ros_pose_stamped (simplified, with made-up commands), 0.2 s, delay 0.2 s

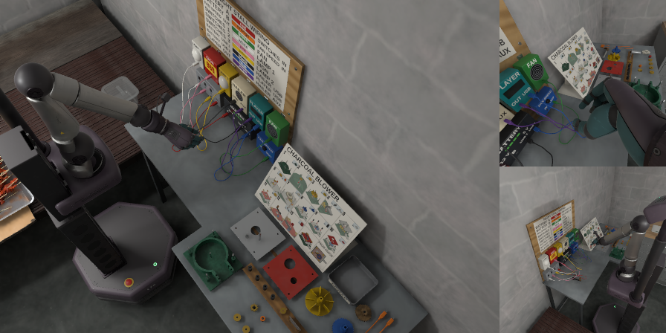R 442 -185 302, 67 6 -74, 9 -100 0, 10, tips 15 29 124, 15 65 126, 6 43 74, -10 41 66, -22 39 59. Base. Camera 27 -1000 1634, 32 39 -87, 79 -61 1
pose: {position: {x: 0.4422, y: -0.1845, z: 0.3023}, orientation: {x: -0.932, y: -0.043, z: -0.359, w: 0.017}}
gripper: {position: 0.0098}
thumb: {thumb_x: 0.0146, thumb_y: 0.0293, thumb_z: 0.1244}
index: {index_x: 0.0153, index_y: 0.0651, index_z: 0.1258}
middle: {middle_x: 0.0064, middle_y: 0.0432, middle_z: 0.0738}
ring: {ring_x: -0.0099, ring_y: 0.0405, ring_z: 0.0659}
little: {little_x: -0.0216, little_y: 0.0393, little_z: 0.0592}
base: {forward: 0.0000, left: 0.0000, turn_left: 0.000}

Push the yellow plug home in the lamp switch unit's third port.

pose: {position: {x: 0.4308, y: -0.1283, z: 0.2799}, orientation: {x: -0.933, y: -0.074, z: -0.351, w: 0.027}}
gripper: {position: 0.0080}
thumb: {thumb_x: 0.0146, thumb_y: 0.0303, thumb_z: 0.1243}
index: {index_x: 0.0153, index_y: 0.0631, index_z: 0.1258}
middle: {middle_x: 0.0064, middle_y: 0.0437, middle_z: 0.0734}
little: {little_x: -0.0215, little_y: 0.0391, little_z: 0.0591}
